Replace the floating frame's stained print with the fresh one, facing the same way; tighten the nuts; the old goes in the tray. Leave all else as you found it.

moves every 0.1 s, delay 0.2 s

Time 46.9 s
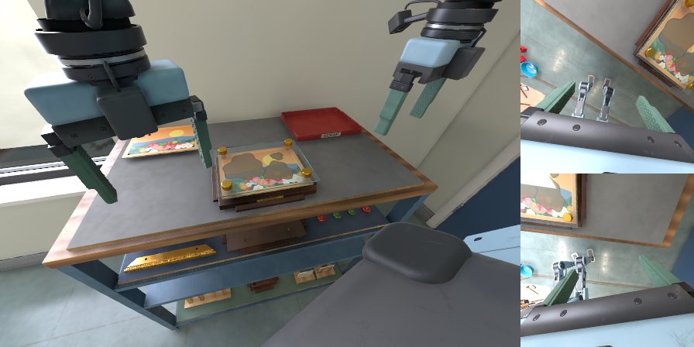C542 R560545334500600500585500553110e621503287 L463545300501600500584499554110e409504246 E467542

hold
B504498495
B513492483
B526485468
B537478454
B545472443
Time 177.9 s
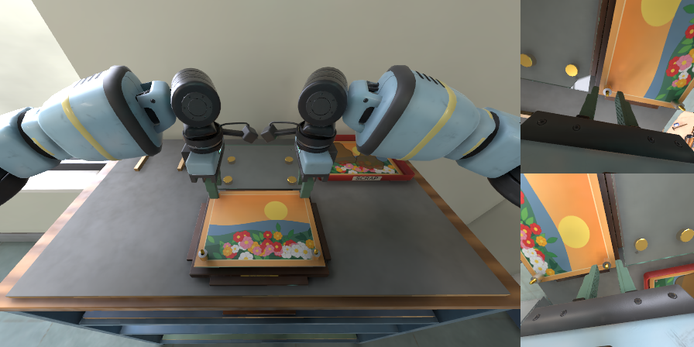C544 R521584327500600500501500600030e590542296 L470584328500600500500500400030e401542296 E500544

R517496548500500503500 L485496549499500496500
R517505548500500503500e491500503 L484504548500500496500e510500503
R516514544500500504500e489503504 L484513545501500497500
R513521535501500503500 L488521535501500497500
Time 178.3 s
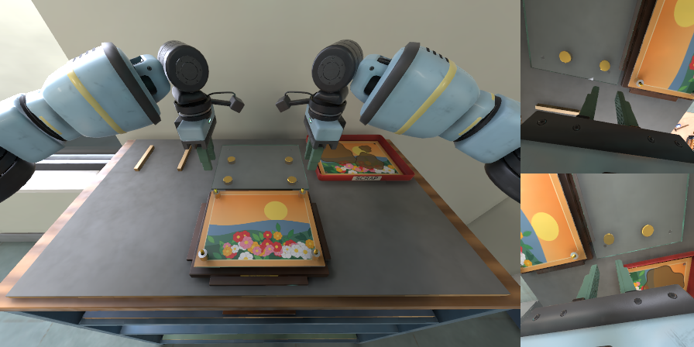C544 R527580345495600500501500600030e588540296 L464580347506600499500499400030e404540297 E500544

R508527521501500502500 L494527520
R502522508 L498522508501500499500
R500511502501500501500 L500511503501500499500
hold
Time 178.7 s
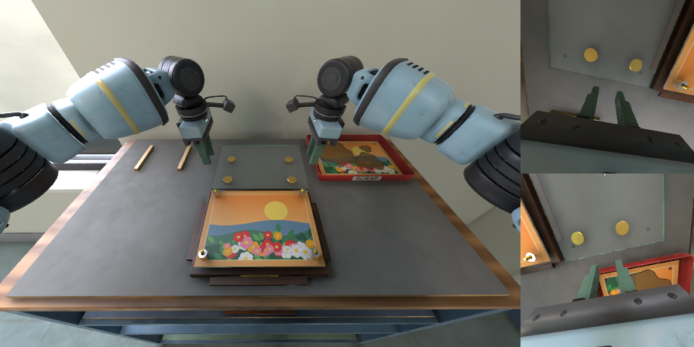C544 R532590358490600499501501600030e585543298 L460589359509600499500499400030e409543299 E500544

hold
L500500500
hold
hold
hold
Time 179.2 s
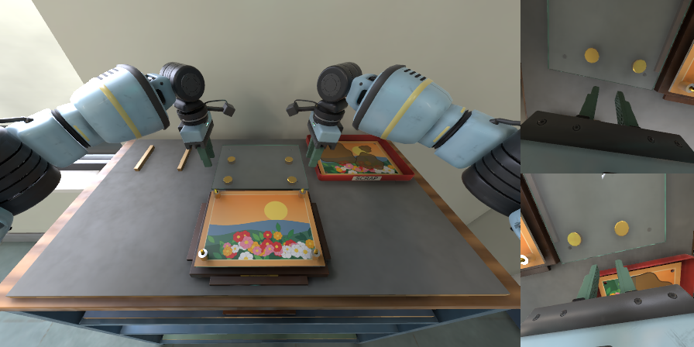C544 R532591358490599500501500600030e585545298 L459591360510600500500500400030e408545299 E500544

R500506501 L500506501
R499512501 L501512501
R499517501 L501517501
R500518501500501500500 L501517500
R500512500 L500511500
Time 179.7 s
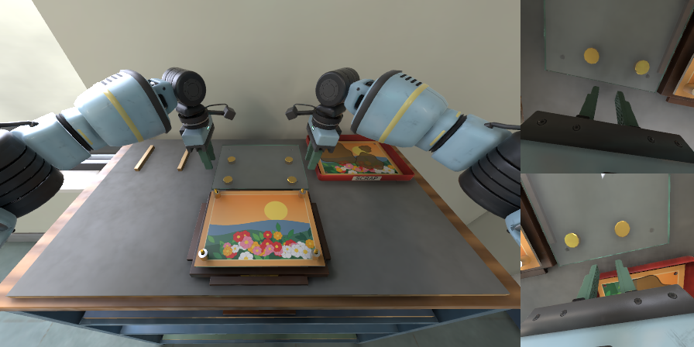C544 R532594358490599500501500600030e585546298 L460594360510600500500500400030e409546299 E500544

hold
hold
hold
R497500500e498504502 L503500500
R494500500 L506500500
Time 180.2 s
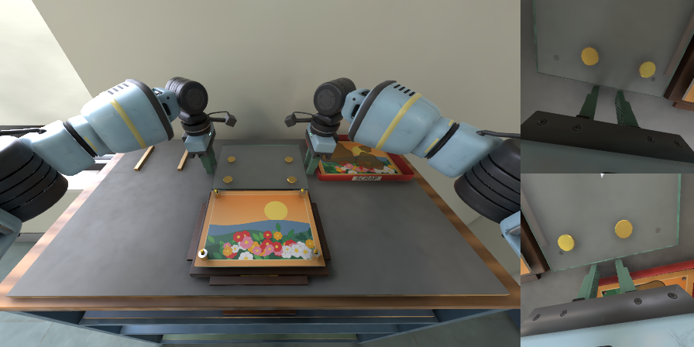C544 R532599358490599500502500600030e585549298 L460598360510600500500500400030e409548299 E500544

R494500500 L506500500
R496498501 L505498501
R497500500
hold
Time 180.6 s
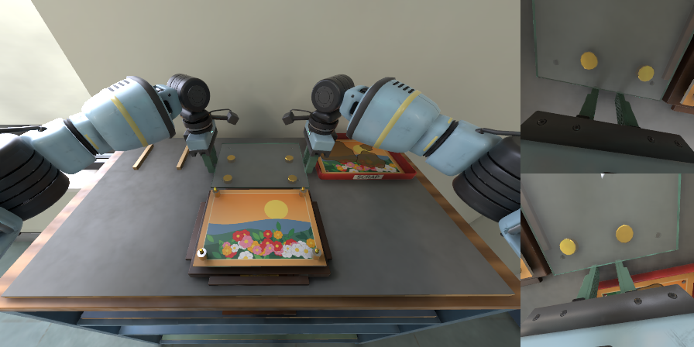C544 R530597358490599500502500600030e584548298 L461596360510600500500500400030e410548299 E500544

L503500499
hold
R496499500 L503499499
R496493500 L504493499
R495484499 L506484499
R494470496 L506469496
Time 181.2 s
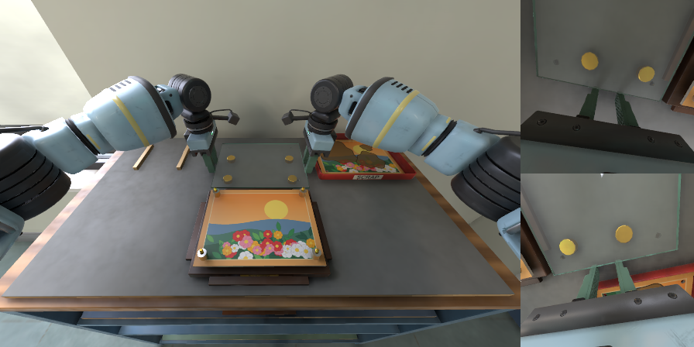C544 R530597358491600500502500600030e583548298 L461596360509600500500500400030e410548299 E500544

R494458490 L505458490
R494458476 L505458476
R494465463e522485492 L506466461e478486492
R494479452e527491489 L506479451e471492489
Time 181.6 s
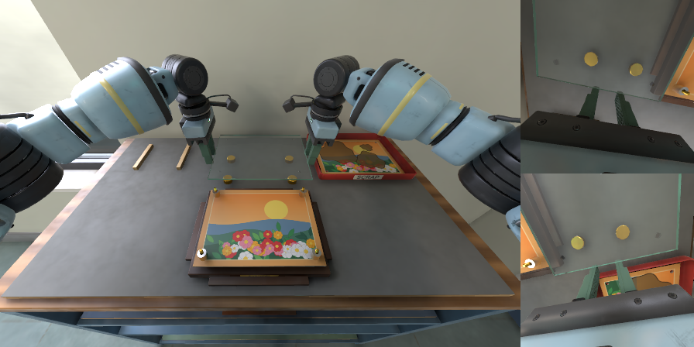C544 R530585356491600500502500600030e584543298 L461585358508600500500500400030e409542299 E500544

R494491446e528499488 L506492445e470499487
R494498444e527503487 L506498443
R494499445e523503488 L506499443
R493500444499499502500e520503489 L505499443
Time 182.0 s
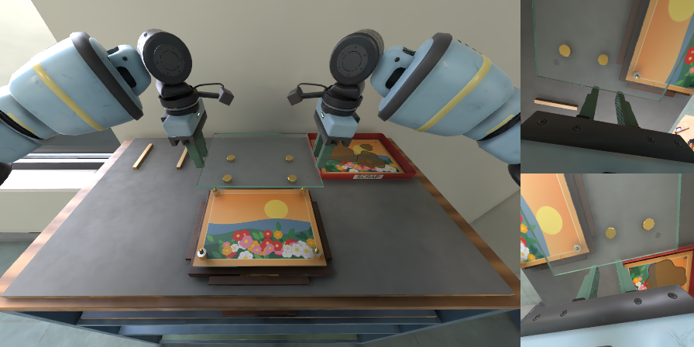C544 R530576337492600501502499600030e595539293 L461575339508600500501500400030e397539294 E500544

R493499446e515501491 L505499445
R494498456e511500493 L506499455
R494499469e506500496 L506500468
R494500484 L506500483
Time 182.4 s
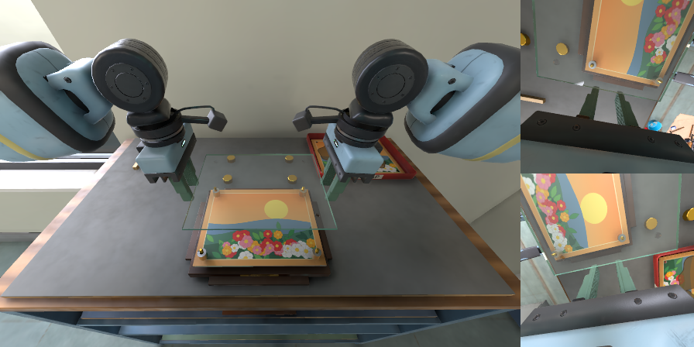C544 R530576313492600501501499600030e605540288 L461575315508600500501500400030e387539289 E500544

hold
hold
L506499499500501498500
hold
